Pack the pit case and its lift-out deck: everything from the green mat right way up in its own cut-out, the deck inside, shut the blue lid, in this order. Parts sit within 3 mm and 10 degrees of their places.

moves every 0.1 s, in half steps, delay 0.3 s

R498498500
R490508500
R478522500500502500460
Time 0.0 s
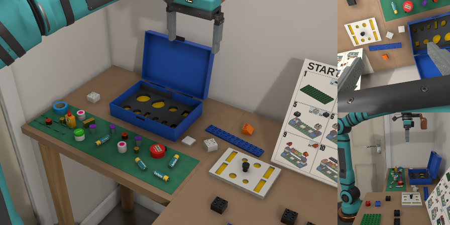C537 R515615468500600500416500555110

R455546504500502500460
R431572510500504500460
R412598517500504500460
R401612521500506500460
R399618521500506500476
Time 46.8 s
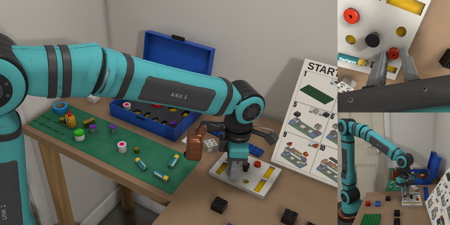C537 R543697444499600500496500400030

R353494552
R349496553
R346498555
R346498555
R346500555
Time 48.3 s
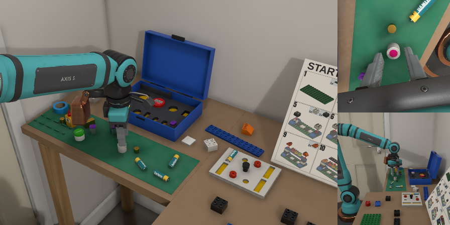C537 R466692471500600500496500400037

hold
hold
hold
R500498498
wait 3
R498514498
R498530498
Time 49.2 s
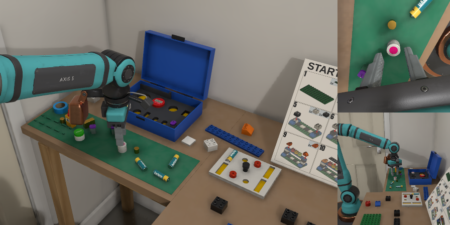C537 R466692471499600500496500400037

R500540500
R500534500
R500520500
R498508498500500500480
hold
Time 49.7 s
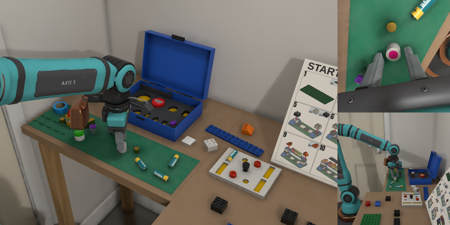C537 R466697471499600500496500400037

hold
hold
R500496502
R505478519500502500500
R511454544500508500490
R518424582500516500500
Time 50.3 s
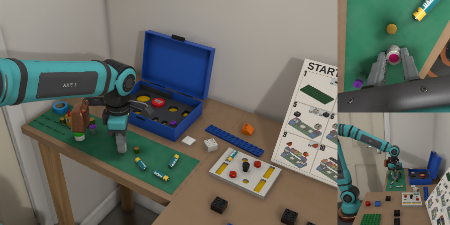C537 R466699471499600500496500400025

R524410618500522500500
R528426645500526498500
R526456653502526498500
R524500644502526500500
R520532621502522500500
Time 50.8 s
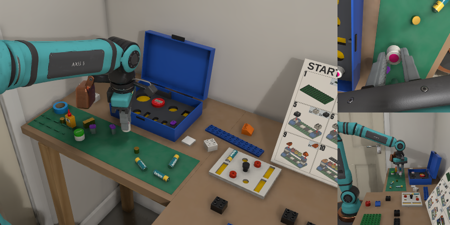C537 R469687486499600500486500401025

R512550583
R504550545502508500500
R501534516
hold
R500504500
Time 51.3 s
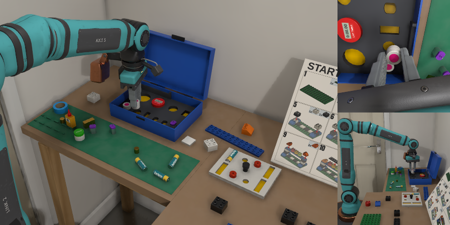C537 R473689512500600500471499404025

hold
hold
R500502500
R500506500
R500510500
R500510498
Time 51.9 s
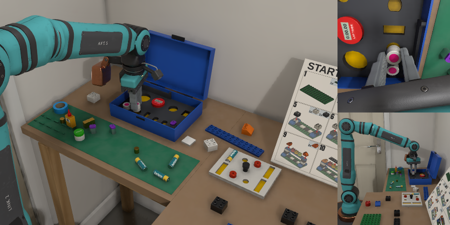C537 R473693514499600501470500405025

R500510498
R500508498
hold
hold
hold
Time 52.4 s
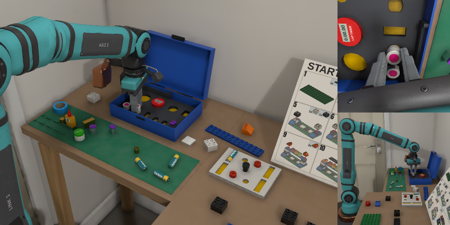C537 R474695514499600500470500405025

R500506498
R500510498
R500510498
R498504498500500500514
R498500498500500500506
hold
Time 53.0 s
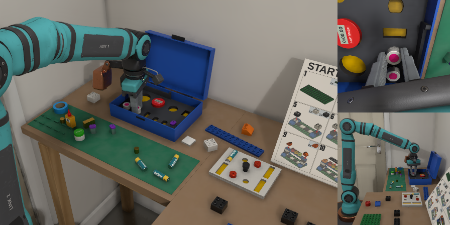C537 R474697514499600500470500405025

hold
R500494500
R498476500
R496454497
R485426491
R469412478
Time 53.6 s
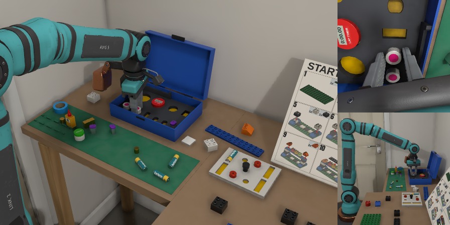C537 R474697514499600500470500405031

R434428456
R402458432500500500510
R375482415
R364494405
R362516405
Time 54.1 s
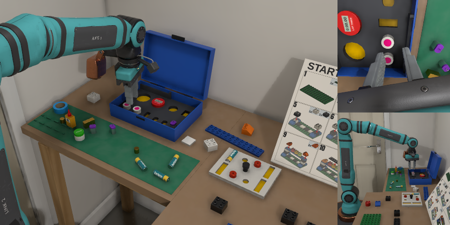C537 R469684511500600501470500405031

R368540408
R391554424
R421554442
R455538466
hold
